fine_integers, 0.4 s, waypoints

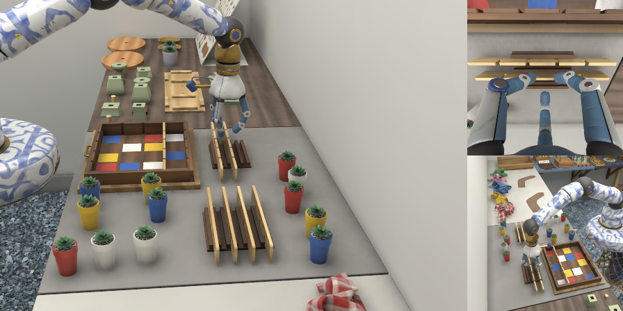R 632 185 82, -2 1 -100, 50 86 0, 35, tips 0 -26 147, 22 13 147, -22 13 147. Base. Camera 474 -1111 639, 12 89 -44, 99 -13 2
63221,18543,8206,-8172,-30159,-24,3504,0,-2575,14693,2191,1289,14667,-2195,1274,14670,0,0,0

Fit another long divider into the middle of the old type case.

64329,18639,7435,-8196,-30264,-91,3492,0,-2653,14710,2219,1314,14678,-2149,1292,14651,2,-1,0
